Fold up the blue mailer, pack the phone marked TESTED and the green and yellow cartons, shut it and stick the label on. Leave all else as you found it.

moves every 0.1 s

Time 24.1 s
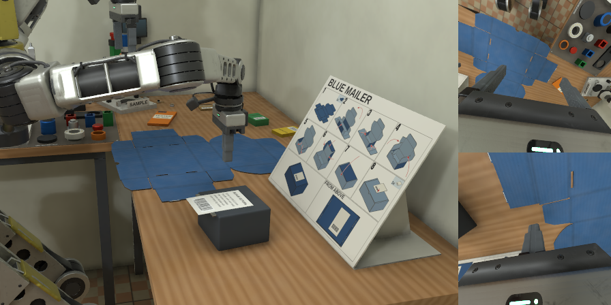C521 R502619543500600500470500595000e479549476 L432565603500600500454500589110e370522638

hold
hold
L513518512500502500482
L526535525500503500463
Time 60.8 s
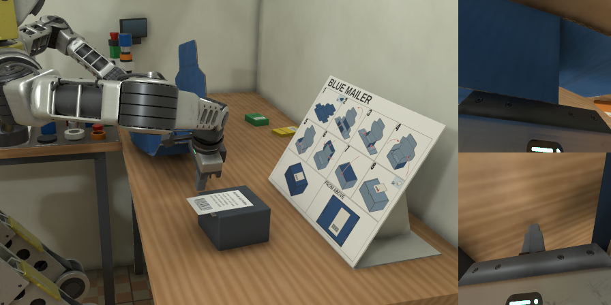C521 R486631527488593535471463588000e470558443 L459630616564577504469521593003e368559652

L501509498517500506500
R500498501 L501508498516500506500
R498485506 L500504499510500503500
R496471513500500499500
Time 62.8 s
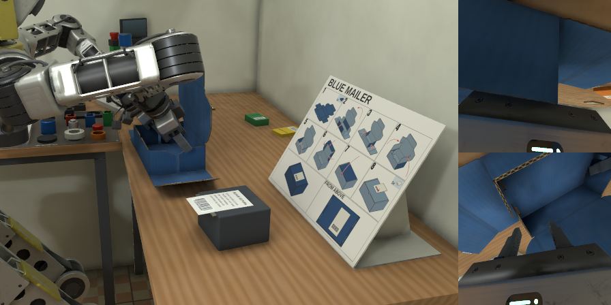C521 R475617566542578545471464589055e478546479 L459632615559579520468500595003e379558649

R500519503492500497500
R500518501488500496491
R500516500486500495500
R500515497485500495490
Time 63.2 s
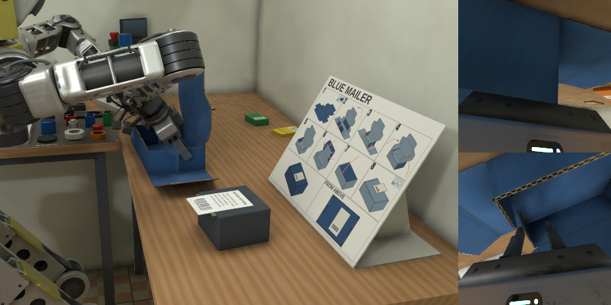C521 R475623566547582534469479593044e478547489 L459632615559579520468500595003e379558649

R501514495484500495500
R502514493485500495494
R503513493491500497500
R503510494
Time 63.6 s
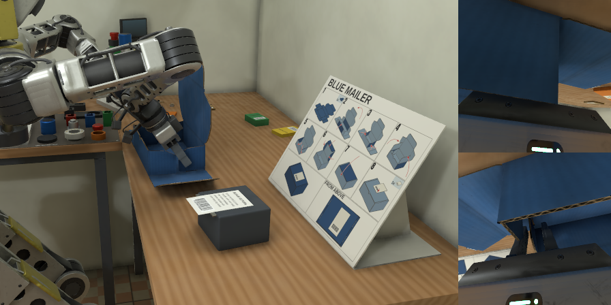C521 R476630563552584517469500595028e476547498 L459632615559579520468500595003e379558649

R502506495
R501502497500500501472
hold
R501498500
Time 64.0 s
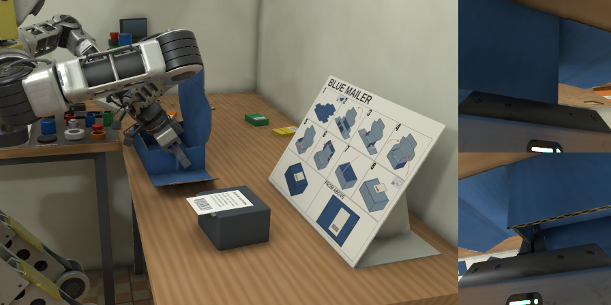C521 R477630562551584517469500595002e477548497 L459632615559579520468500595003e379558649

R500496500
R500495500
hold
R500497501501500500500
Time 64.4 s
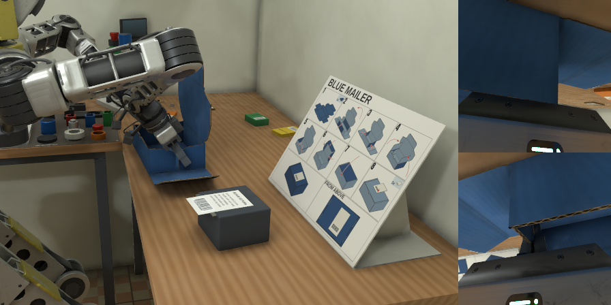C521 R477629562552584516469501595002e476547497 L459632615559579519468501595003e378558650

hold
hold
R500499501502500500530
hold
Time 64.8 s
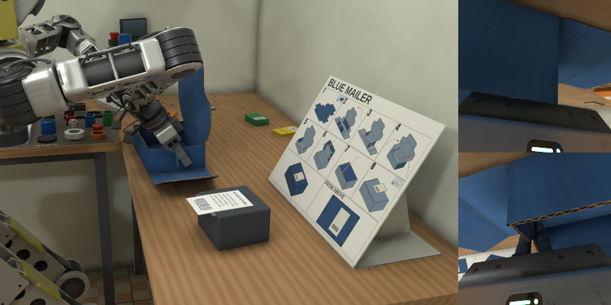C521 R477629562552584517469500595029e476547497 L459632615559579519468501595003e378558650

hold
hold
hold
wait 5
R500498500499500501500
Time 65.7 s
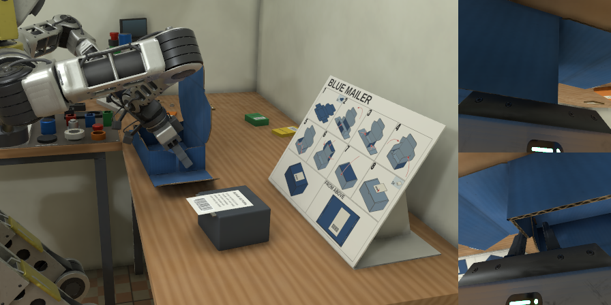C521 R477629562552584517469500595032e476547497 L459632615559579520468500595003e379558649

R497486499497500508500
R495472497495500515497
R495465494495500518500
R497466488496499518492 L500504501499500500500
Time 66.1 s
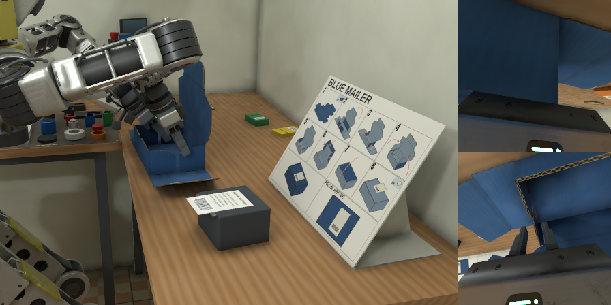C521 R475619561536592513469499595029e476542490 L459632615559579520468500595003e379558649

R504472474500498517500 L499502502497500499500
R512480461504498516491e500502436 L499500502494500498500
R517486454507499514500e495509429 L500499502492500498500
R518488453508499512494e489514429 L500497501492500497500
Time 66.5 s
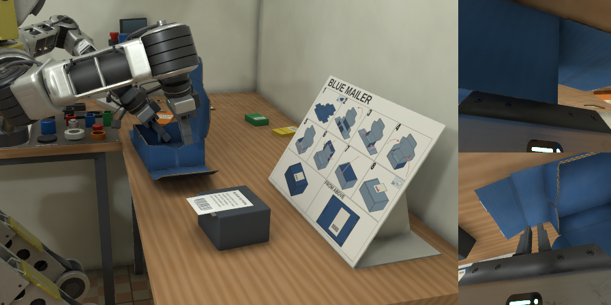C521 R479609546513597518468487594012e475542465 L459631616560579514468507595003e375559651

R519490452508498511500 L500496501492500497500
R519493453508498512495 L499496500492500498500
R516510460508498512500 L500496501492500498500
R512528471507498511500 L500496501493500497500
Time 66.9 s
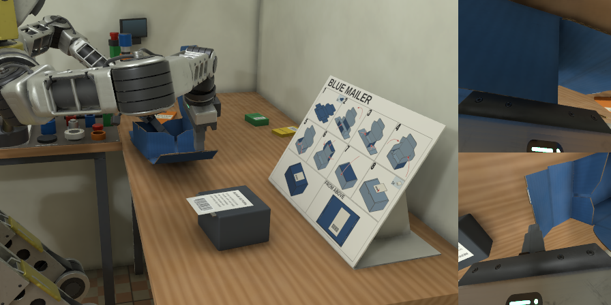C521 R486608527496595531469469590000e468552441 L459630616563578505469519593003e370559652

R506540487505499508500 L500497501
R500543502503500504500
R496542510e509509513 L500500500499500500500
R496537513500500500500e510506515
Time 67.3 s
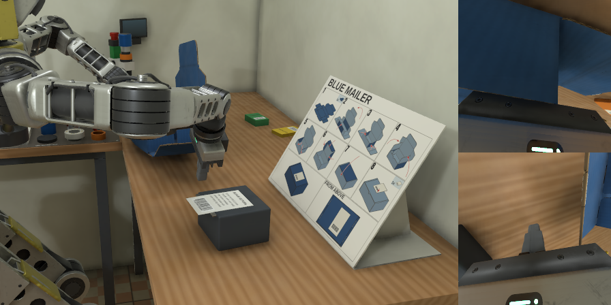C521 R487625525488593536471462588000e468558440 L459629616564577503469522593003e368559652

R497522509 Le500497500
hold
hold
hold
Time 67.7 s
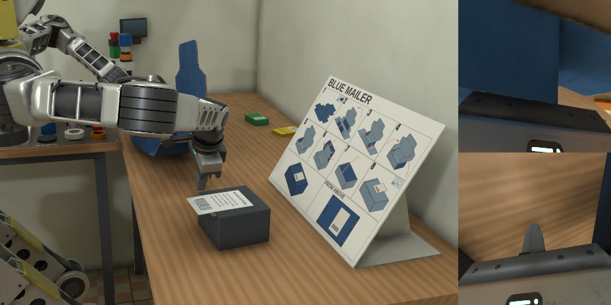C521 R486631527488593536471462588000e470559442 L459629616564577503469523592003e368559652

R500500500 L500504499505500502500
L501507498511500504500
L501508498514500505500
R500498501 L501507499514500505500
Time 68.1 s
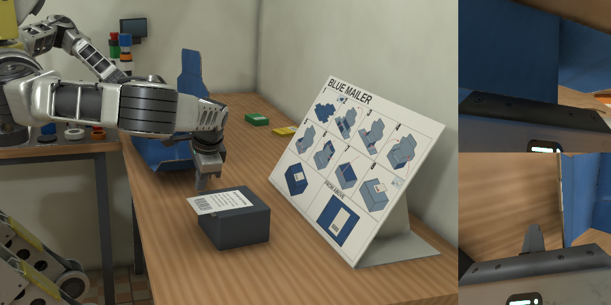C521 R486631527488593536471462588000e470559442 L459631616561578511469511594003e375558651

R498485506 L500504499509500503500
R497471512500500499500 L499504500
R497464519502502495500
R498466521503504491500
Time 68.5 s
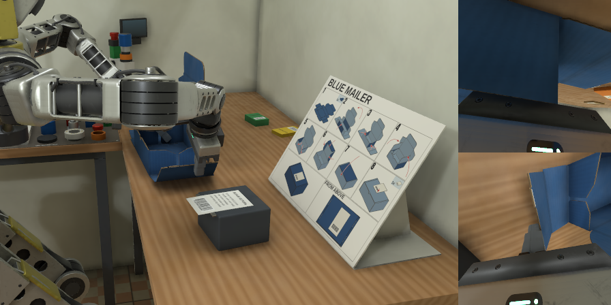C521 R485623531490593536471463588000e470556444 L459632615559579520468500595003e379558649

R499478515503503493500
hold
hold
hold
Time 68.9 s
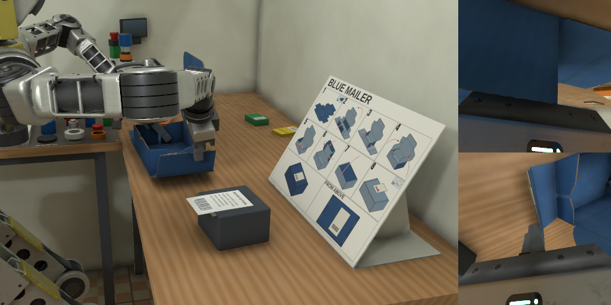C521 R485615536498592539471462588000e470554445 L459632616559579519468500595003e379558649

R501498504507502499500
R501496508514503498513
R500497508517504497500
R498499507517505497516
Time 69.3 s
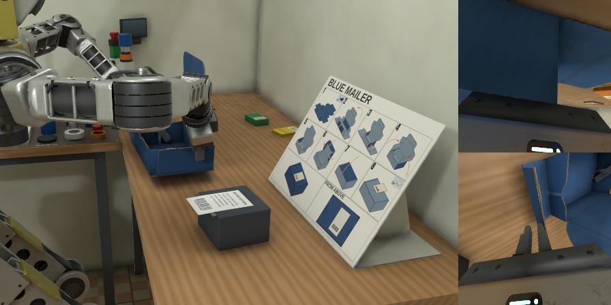C521 R485614538503585553473449582013e468557439 L459632616559579520468500595003e379558649

R497501507516506498500
R497504508516505498515
R498506508515506498500
R498507507514506497514
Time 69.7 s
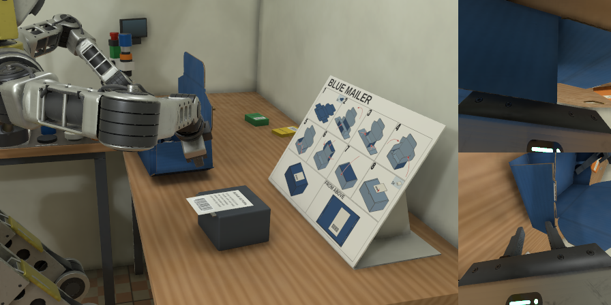C521 R484616541511570571477432570043e464562433 L459632616558579520468500595003e379558649

R497508508512506497500
R496510508511507498513
R497511507508506498500
R497509506506505497500
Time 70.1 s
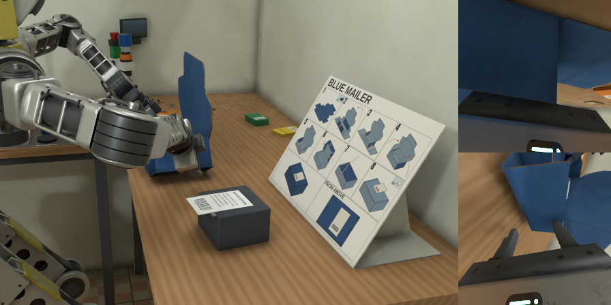C521 R483619544520558579480423561070e462568432 L459632616559579520468500595003e379558649

R499505504504503498500
hold
hold
hold
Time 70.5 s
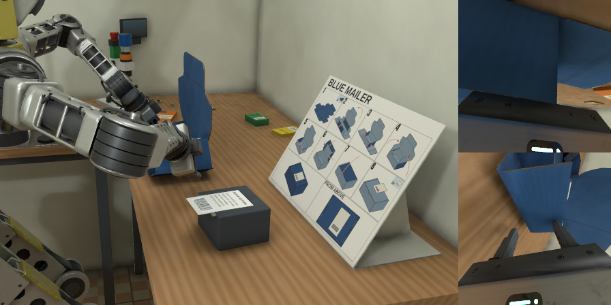C521 R482620545524553581481421558070e462571432 L459632616559579520468500595003e379558649

R499503505499501499500
R497505509500503498496
R496506511501504497500
R496505510501504497484
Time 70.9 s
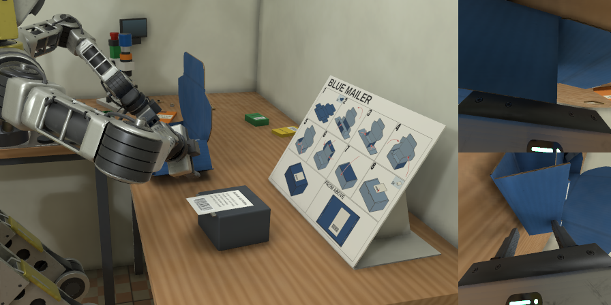C521 R481622548528552580481421558066e463574434 L459632616559579520468500595003e379558649

R497500510
R496495511
R494491515499499500500
R493489517497499499500
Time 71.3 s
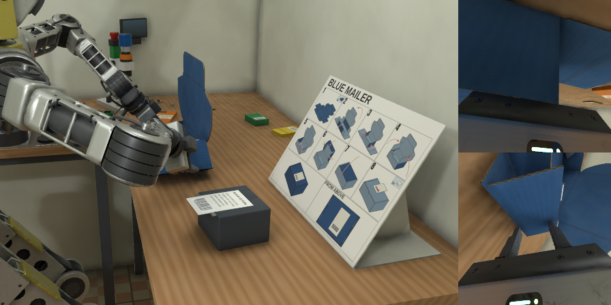C521 R481620551532553579481422560055e466576437 L459632616558579520468500595003e379558650

R492489520495498499500
R491492522494498499504
R491496524493499499500e519493532
R491500525491499499503
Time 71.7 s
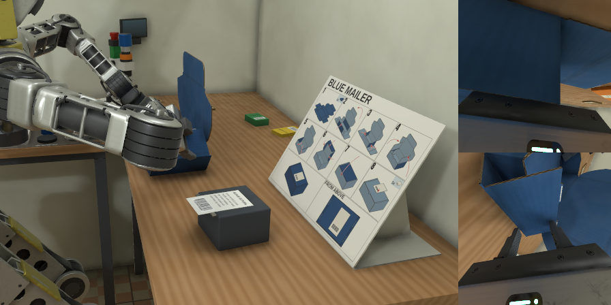C521 R478614557535559573477430567058e472572447 L459632616558579521467500594003e379558649

R491505525488499498500
R492509523487499498500
R495512514491499499500
R498513506
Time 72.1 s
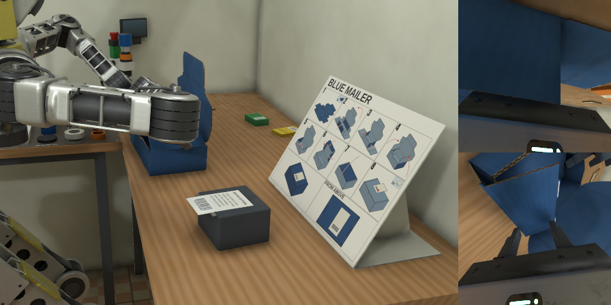C521 R475612566538567564473442577058e478568463 L459632616558579521467500594003e379558649

hold
R500513500
hold
R500512500500500504500
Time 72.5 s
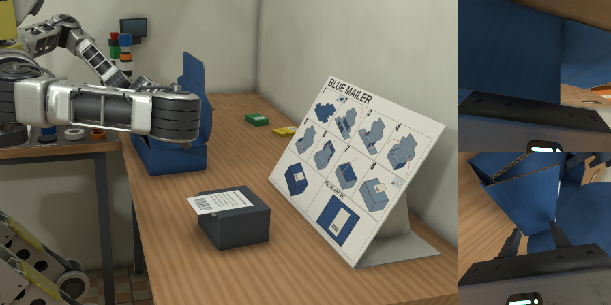C521 R475612566538567564473442577058e478568463 L459632616558579521467500594003e379558649

R501506498505500505500
R501500497512499507500
R501498496516499508500
R502498496518500508500
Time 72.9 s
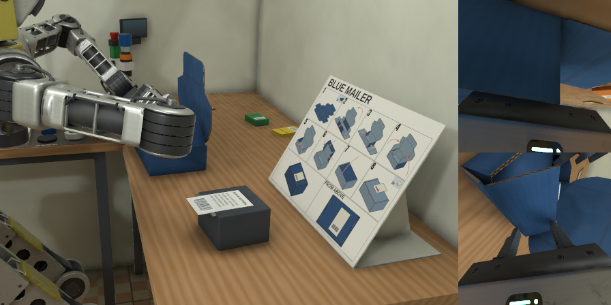C521 R476611564533557575478427565060e476572455 L459632616558579520468500595003e379558649

R502499496518500507500
R502500495517500506500
R502503495514499505500
R502507496509499504500
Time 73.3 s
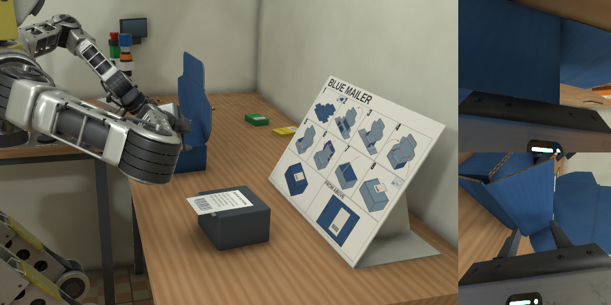C521 R476610562529541586484413547060e470579445 L459632616558579520468500595003e379558649

R501511498500500501500e495512496
R500512501493500498500e501509507
R499510504487500496500
R499508505485500495500
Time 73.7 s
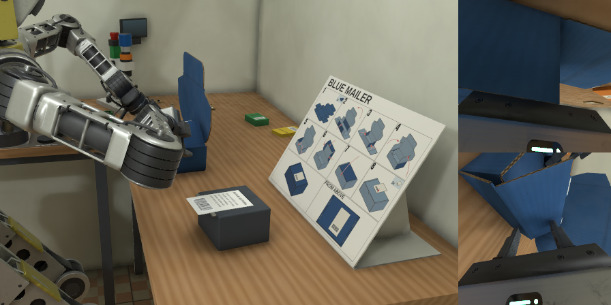C521 R476615563531551581481420557060e470582446 L459632616558579520468500595003e379558649

R499506504489500496500
hold
hold
hold
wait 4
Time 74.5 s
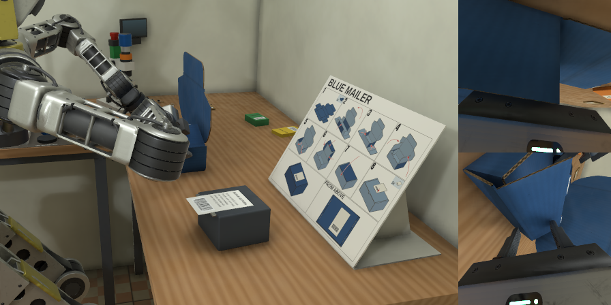C521 R476616564532555577479425562060e473580451 L459632616558579520468500595003e379558649

R500503503493500498500
R499504506486500495497
R499503507482500494500
R499502505483500494500
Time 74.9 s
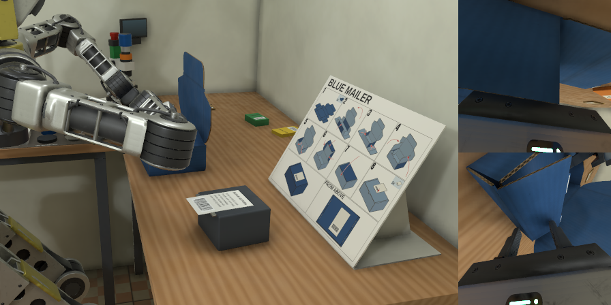C521 R476617565535565567476437574057e476577459 L459632616558579520468500595003e379558649

R499502503484500495500
R499502502485500495500
R499504502485500495500
R499509502484500495496
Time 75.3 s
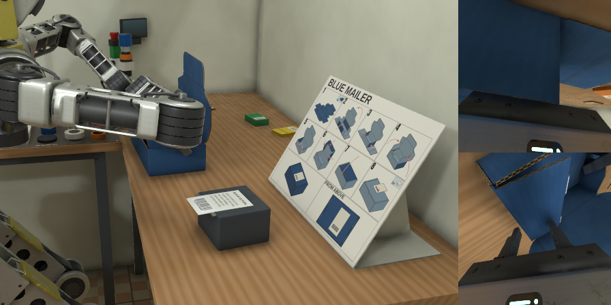C521 R475617566540575553472455585057e480572472 L459632616558579520468500595003e379558649

R500513502485500495500
R500515501486500495490
R501516499486500495500
R500517500485499496490
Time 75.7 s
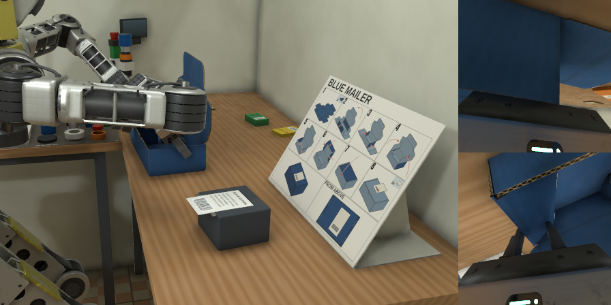C521 R475622566547582533469480593044e480570483 L459632616558579520468500595003e379558649

R501518497485499496500
R501519496486499496490
R503517493491500498493
R502514495
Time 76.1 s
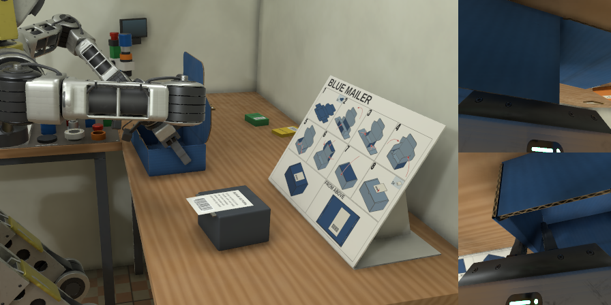C521 R476628564552584518468500595028e479570491 L459632616558579520468500595003e379558649

R502509495
R502505495500501500472
hold
R503502496
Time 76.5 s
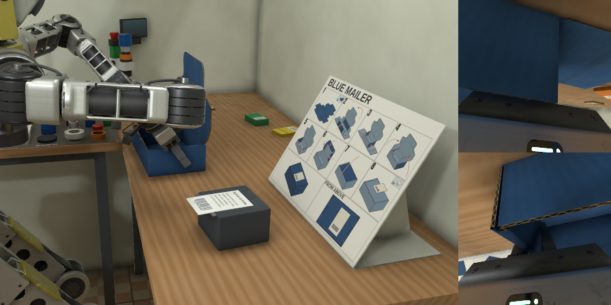C521 R476630563552583519468498595021e480571490 L459632615558579520468500595003e379558649

R502501498
R501500499
R500499502
hold
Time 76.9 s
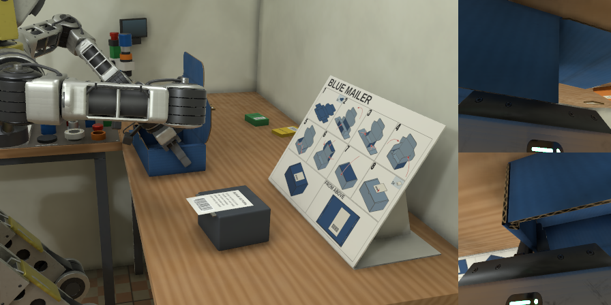C521 R476629562552583517469500595009e480570490 L459632616558579520468500595003e379558649

hold
hold
R500500501500500501508
R500501500
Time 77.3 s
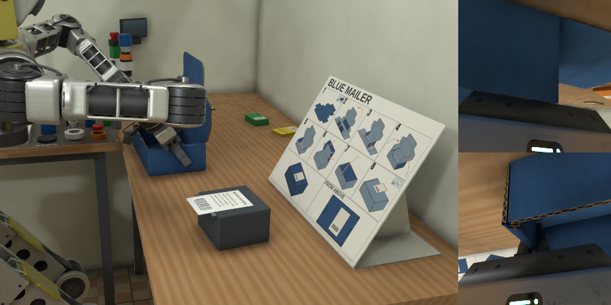C521 R476629562552584517469501595009e480570490 L459632616558579519468500595003e379558649

R501505500
R500510500
R500513500
R500516500500500501508
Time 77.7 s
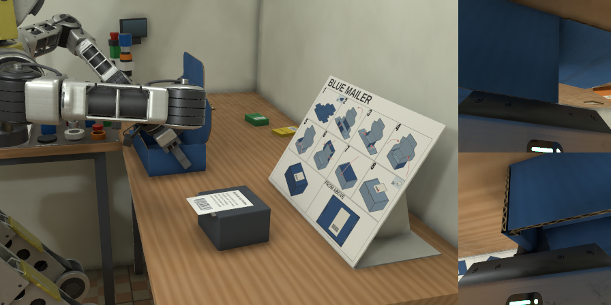C521 R476631562552584517468500595010e480571490 L459632616558579520468500595003e379558649

R501516500
R501514500
R501513500
hold
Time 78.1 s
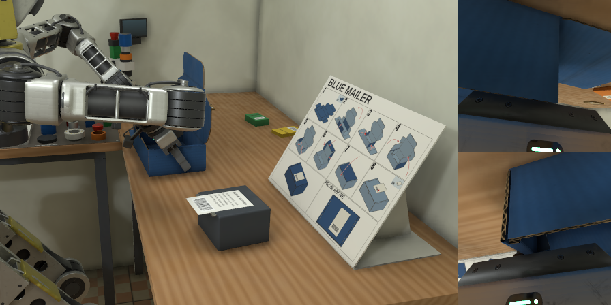C521 R476632562551585517469500595010e480572490 L459632616558579520468500595003e379558649

hold
hold
hold
hold
R502507500501500499490
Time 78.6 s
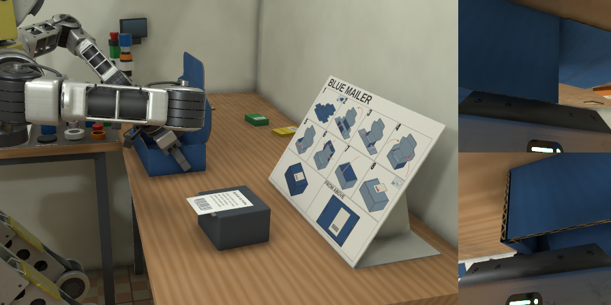C521 R476632562551585517469500595010e480572490 L459632616558579520468500595003e379558649

R502503500 L500504500500500500530
R502501500
L500503500
hold
L500501500500500500500
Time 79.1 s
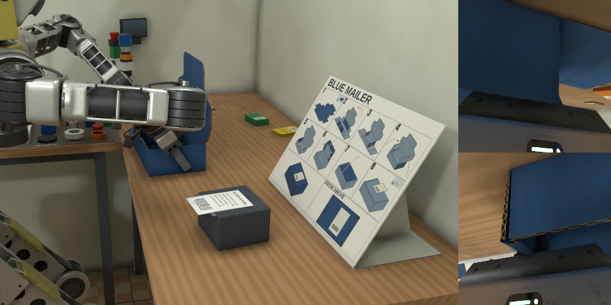C521 R476632562550585517468500595009e480572489 L459632616558579520468500595033e379558649

L498490500498500506500
L496477500495500513500
L495468499494500517500
L495468499493500517493
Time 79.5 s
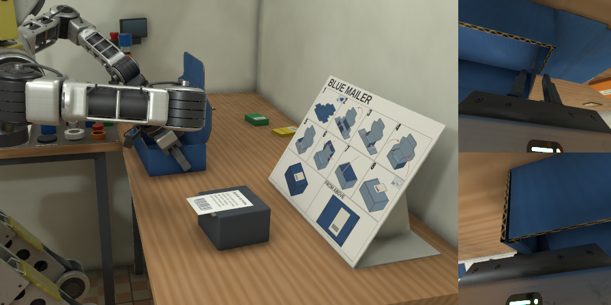C521 R476632562551585517469500595009e480572489 L457624615544588515468500595033e379550648

L494469503492500516500
R502501497 L493470509489501515487
R507500482504500500500 L493474517486502512500
R513498465508500501500 L494480523484502509488
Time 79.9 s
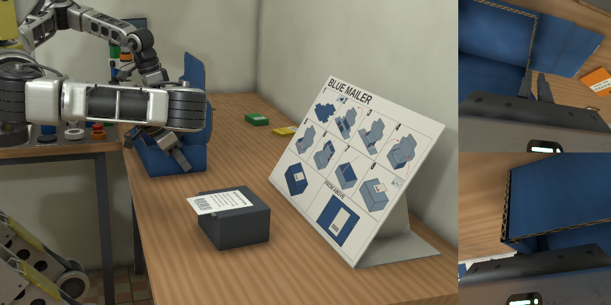C521 R477632559550585518469498595009e480572485 L455611619525597500469508595013e376545648

R516496455510500502500 L494488523483502507500e488507505
R516495454510500503500e490493427 L495496519482502505500e493508504
R516495455510500503500 L498513510483502505500e502514503
R515495458509500503500 L501528500485502504500
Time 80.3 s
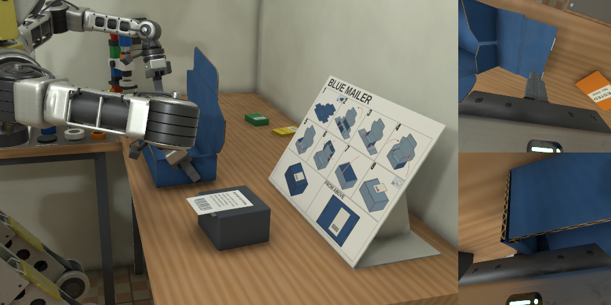C521 R483631542548583530469485594009e476569455 L453608627517596478470527592000e373549650

R509498474506500502500 L503538492489502503500
R503499491 L504539488494501502500
L505539487
L505535487
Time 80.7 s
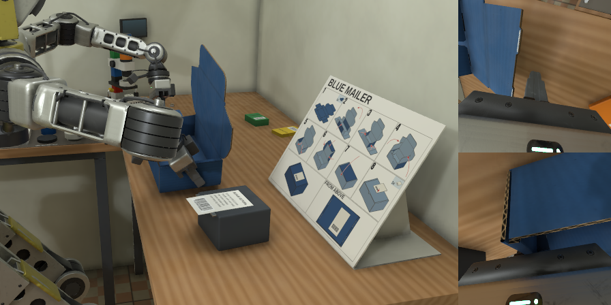C521 R486630533546582535469478592009e471569444 L455626623511593464471538588000e378557649

L503521491
R500500500 L501508497
hold
hold
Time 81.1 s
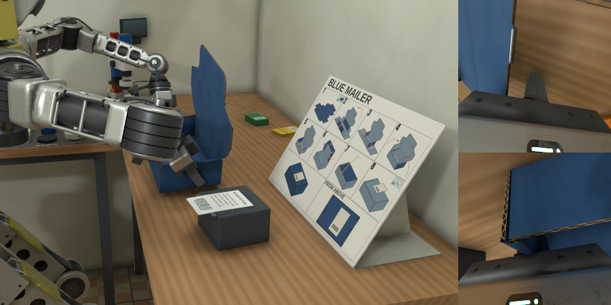C521 R486630533546582535469478592009e471569444 L455631621512593464471537588000e380560649

R500504500494500498500
R500507501488500496500
R499508503486500495500
R499507502487500496500 L500497499
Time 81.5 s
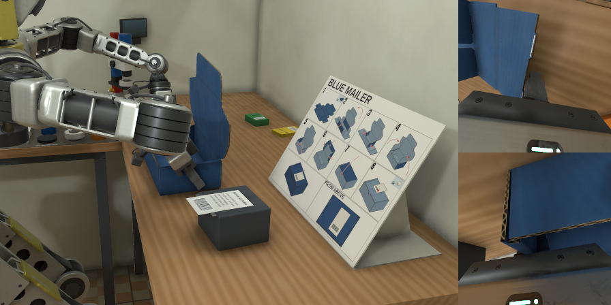C521 R486632533549583526468489594009e475569452 L455631621512593465471537588000e380560649

R499506500491500497500 L502484493
L505471488500500499500e501484498
L509464483502498494500
L511466482503496490500
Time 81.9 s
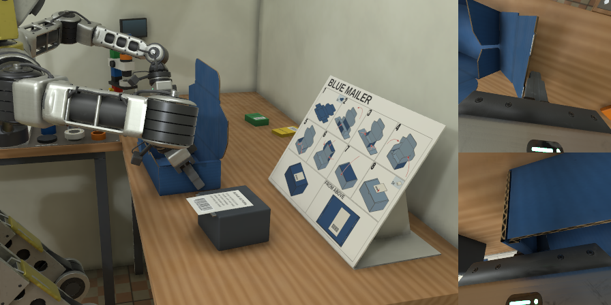C521 R486632534551585517468500595009e477569457 L457621616515593466471537588000e380554649

L508478488502497493500
L504492496501499497500
hold
L500500500500500500500
